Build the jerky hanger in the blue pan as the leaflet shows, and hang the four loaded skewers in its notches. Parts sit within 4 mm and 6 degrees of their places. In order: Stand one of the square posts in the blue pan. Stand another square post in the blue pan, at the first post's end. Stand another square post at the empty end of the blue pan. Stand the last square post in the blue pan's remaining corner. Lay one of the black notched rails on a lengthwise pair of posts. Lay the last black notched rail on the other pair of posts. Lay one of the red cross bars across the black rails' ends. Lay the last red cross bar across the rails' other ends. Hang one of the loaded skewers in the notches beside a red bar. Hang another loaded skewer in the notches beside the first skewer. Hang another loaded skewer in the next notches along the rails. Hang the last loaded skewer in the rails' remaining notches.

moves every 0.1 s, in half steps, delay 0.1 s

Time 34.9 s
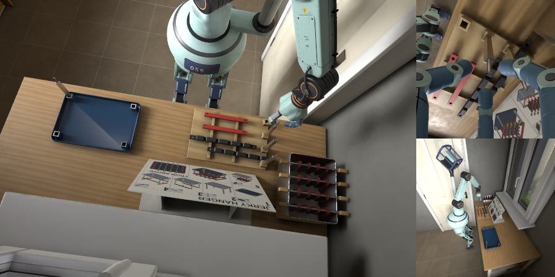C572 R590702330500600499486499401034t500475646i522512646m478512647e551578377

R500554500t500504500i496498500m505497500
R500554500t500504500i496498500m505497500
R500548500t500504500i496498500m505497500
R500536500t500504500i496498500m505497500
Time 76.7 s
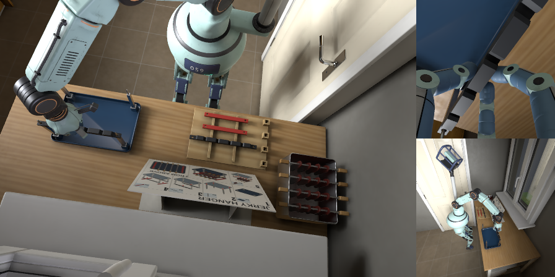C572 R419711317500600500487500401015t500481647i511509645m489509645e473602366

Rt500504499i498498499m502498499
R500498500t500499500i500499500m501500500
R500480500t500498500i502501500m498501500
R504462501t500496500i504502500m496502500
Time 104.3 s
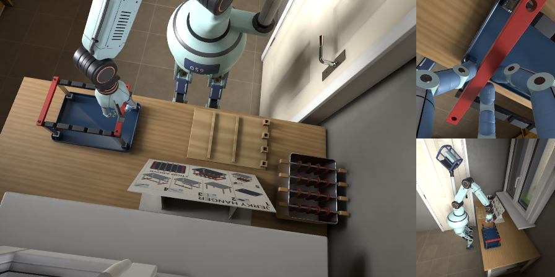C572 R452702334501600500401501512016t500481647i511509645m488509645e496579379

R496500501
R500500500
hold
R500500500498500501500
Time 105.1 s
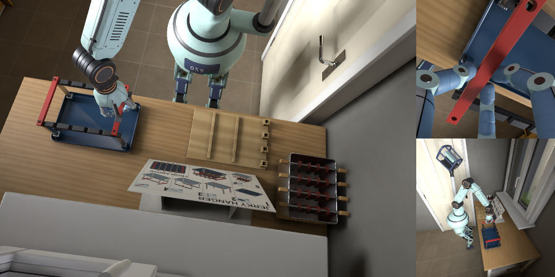C572 R451703334499600499401500513016t500481647i511509645m488509645e494579379

R500520500
R500520500
R500522500
R500520500
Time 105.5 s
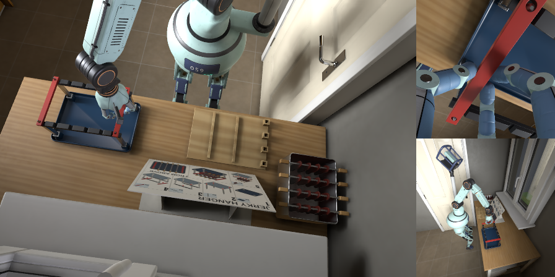C572 R451708334499600499401500513016t500481647i511509645m488509645e493581377

R500516500
R500512500
hold
hold
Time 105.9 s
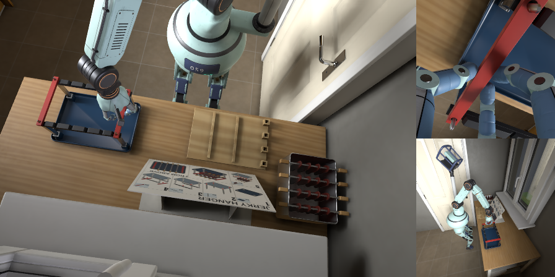C572 R451711334499600498401500513015t500482646i511509645m489509644e491583375

R500502500t500505498i498496498
R500498500t500502499i499499499m501499499
R500486500t500499500i501500500m499500500
R500472500t500497500i503501500m497502500
R500466500t500495500i505502500m495502500
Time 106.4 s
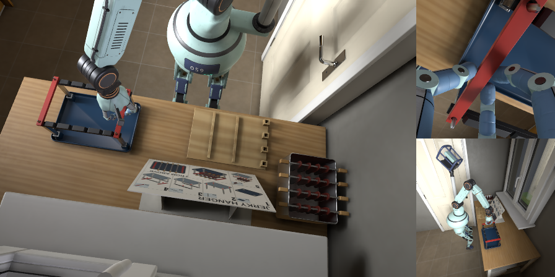C572 R451710334500600499401500513017t500480647i511510645m488510644e492582376

R500470500t500493500i510504501m492503501
R500482500t500495500m492502502
Rt500498500i506502502
Ri503500501m496501501
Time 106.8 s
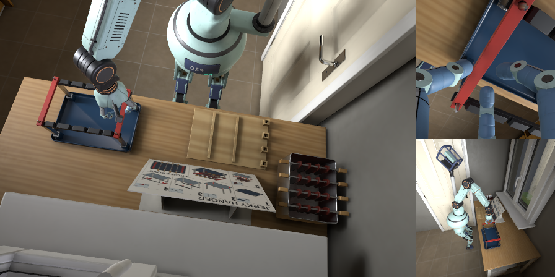C572 R451704334499600498401500513031t500474647i519513646m482512645e494579379

hold
Rt500502501i498498501m497501500
Rm495502502
Rt500502501
Rt500503500i498499500m495503501
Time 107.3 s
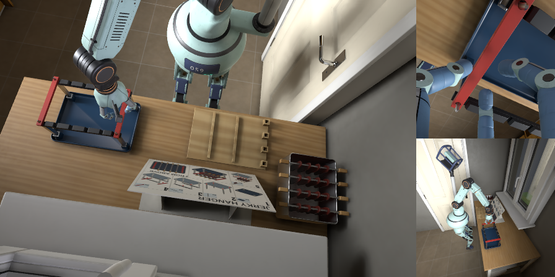C572 R451704334499600499401500513035t500475647i521512647m476514647e494579379

Rt500503500i498498500m495503501
Rt500504500i498498500m495503501
Rt500504500i498498500m495503501
Rt500504500i497498500m495503501
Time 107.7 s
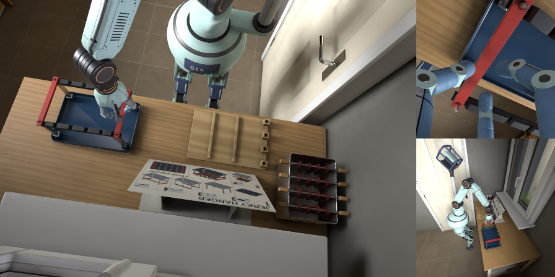C572 R451704334499600499401500513035t500478648i518511648m471517648e494579379

Rt500505499i497498500m495503501
Ri497498499m495503501
Ri497499499m495503500
Rm495503500
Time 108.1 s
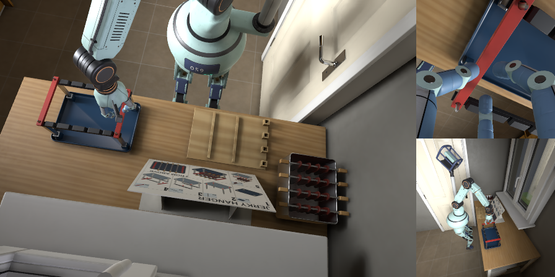C572 R451704334499600499401500513033t500484647i515509647m465520650e494579379

Rm495503501
R502498499m495503500
R519494493500496500500m495503500
R540492487500492500500m495503500
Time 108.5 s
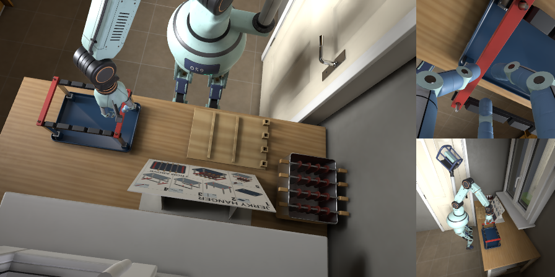C572 R452704334499600499401500513036t500484647i514508647m459523650e494579379

R567490478502488501500m495503500
R588488473502484501500m495503500
R602492471502482499500m495503500
R606496472502480499500m495503500
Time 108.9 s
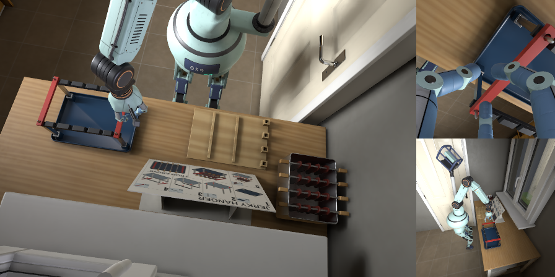C572 R465701330498600500400499505040t500484647i514508647m454527650e502577379

R605500473502480499500m495503500
R606502472502482499500m495503499
R605504473500482500500m495503499
R605504475500482500500m495503499
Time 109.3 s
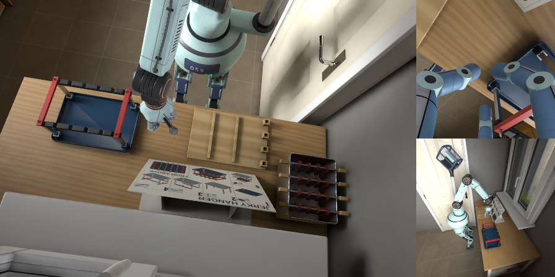C572 R488701324498600501400498490045t500484647i514508647m448530650e512575378

R607504476502482499500m495503499
R607506474502482499500m495503499
R607506474500480500500m495503499
R607506474499480498500m495503499
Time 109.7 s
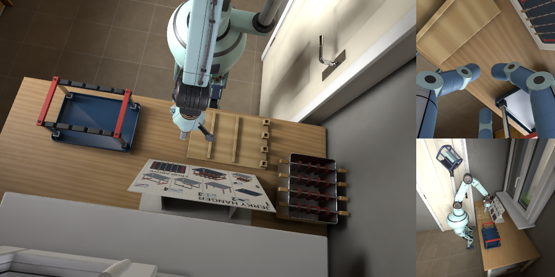C572 R511702318497600502403497477049t500484647i514508647m442533649e520576375

R607506476501482498500m495503499
R606506477502482499500m495503499
R607504474500482500500m495503498
R607504476500482500500m495503498
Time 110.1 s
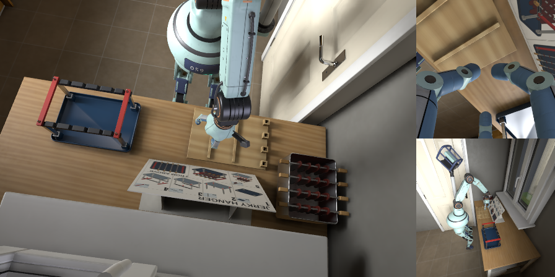C572 R535703312496600502407497463053t500484647i514508647m437536648e530578370

R606506477502482499500m495503498
R605506475502480499500m495503498
R607506474500480500500m495503498
R607506476500482500500m495503498
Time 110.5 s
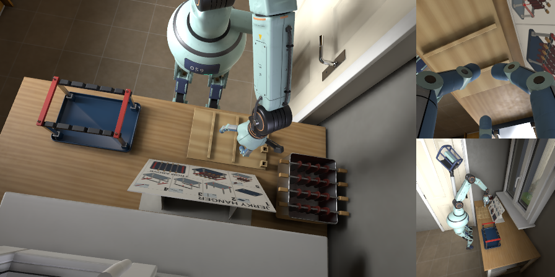C572 R558704307495600502414497450058t500484647i514508647m431540646e540583365

R607506476500482500500m495503498
R607506476500482500500m495503498
R607506476500482500500m495503498
R607506474500480500500m495503497
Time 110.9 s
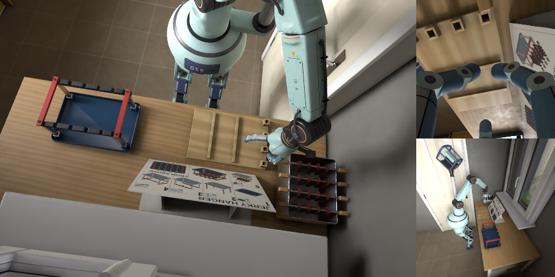C572 R582705302493600502421496438062t500484647i514508647m425543643e552590360

R607508474500480500500m495503497
R605508475500482500500m495503497
R602508478500482500500m495503497
R594508480500484500500m495503497
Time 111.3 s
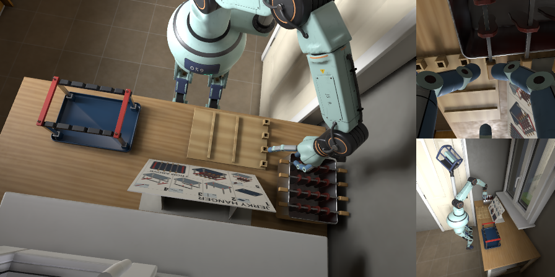C572 R605707296492600502431495428067t500484647i514508647m419546640e566602356

R572508483500488500500m496503497
R548506487500492500500m496503497
R523502494m496503497
R508500498m495502497
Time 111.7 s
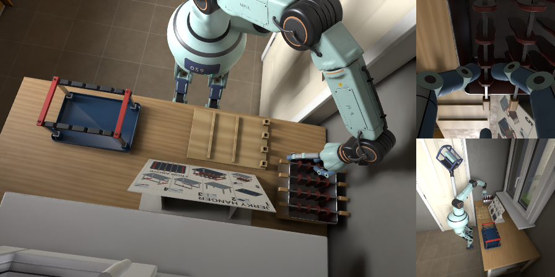C572 R621708292491600501438495422071t500484647i514508647m414550637e575614353

Rm495502496
Rm496502496
R498500501500498500500m493504494
Rm494504494
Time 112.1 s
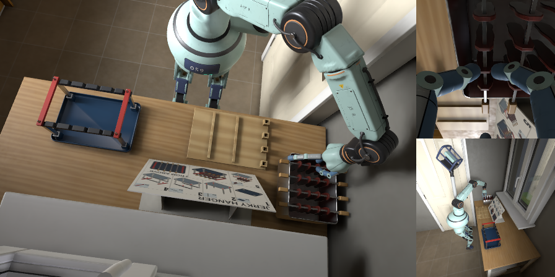C572 R622708292491600501438495421075t500484647i514508647m409552633e576615353

R500502500m495503495
R502510499m498502497
R502518501m497502497
R502526501m497502497
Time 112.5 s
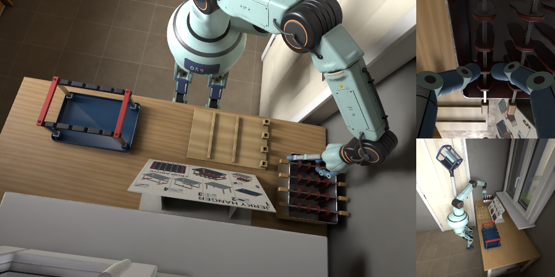C572 R622709292491600501439495421078t500484647i514508647m405555630e576615353

R501530502m497501497
R500530500m497501497
R500522500
R500514500m497502497
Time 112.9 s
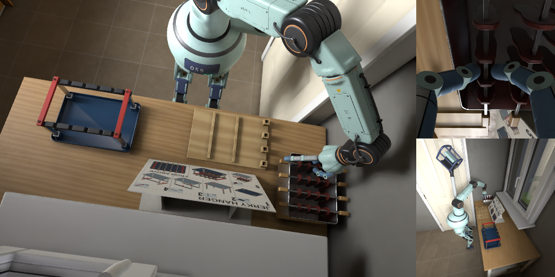C572 R622715292491600501439495421080t500484647i514508647m402556627e577618352

R500506500m498502497
Rm499501498
R500502500m501499501
hold
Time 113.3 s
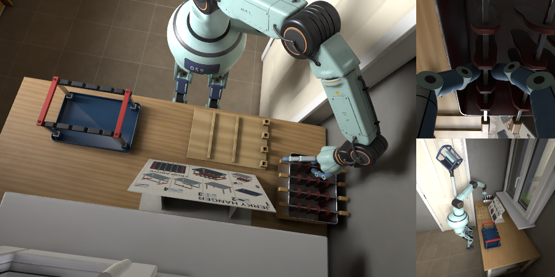C572 R622717292491600501439495421082t500484647i514508647m400558624e577619352

R500500500m501499501
Rt500506500i496498500
hold
hold
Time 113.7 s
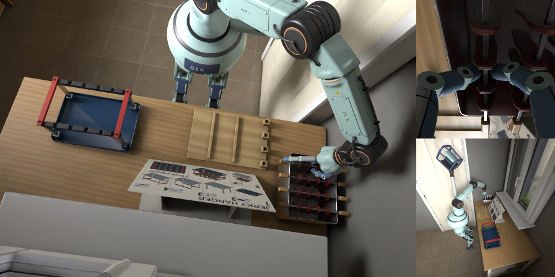C572 R622717292491600501439495421077t500487647i512507647m403556627e577619352

Ri497498500
Ri496497500
Ri497497500
Rt500501499i497497500
Ri496495498
Rt500502498i495494497
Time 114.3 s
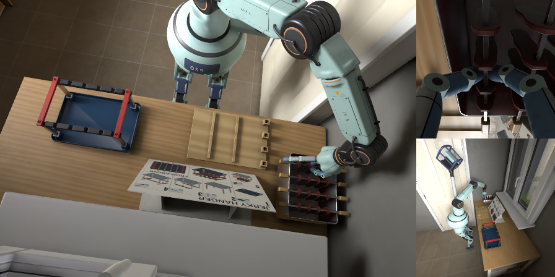C572 R622717292491600501439495421072t500489647i509505648m403556627e577619352

Rt500503498i494494496
Rt500505498
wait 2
R494486500
R490472501
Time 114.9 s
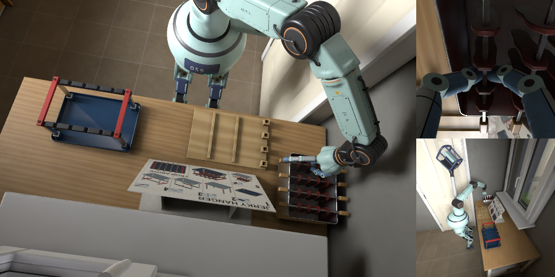C572 R622717292491600501439495421071t500489647i508504647m403556627e577619352

R486462502
R486460502
R492448502
R497436503500498500500
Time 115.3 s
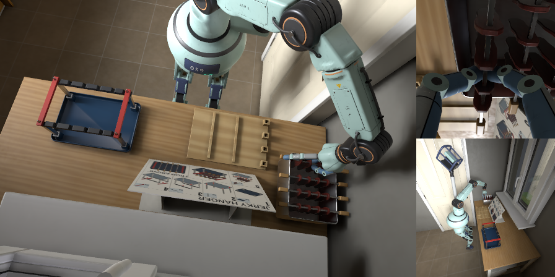C572 R620709292491600501439495421071t500490647i507505647m403556627e575614353

R493420506500494500500
R484414510500490500500
R462424514500486500500
R439442520502482499500
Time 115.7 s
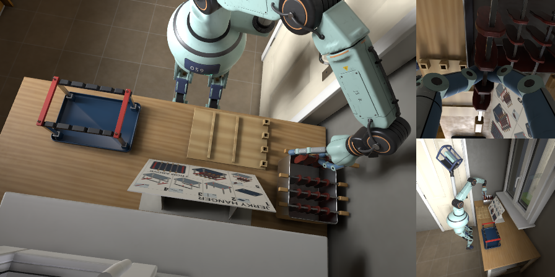C572 R617692294491600500444495418071t500490647i507505647m403556627e571605357

R417458524502478499500
R401470524501476502500
R393478524501478502500
R393484526502478499500
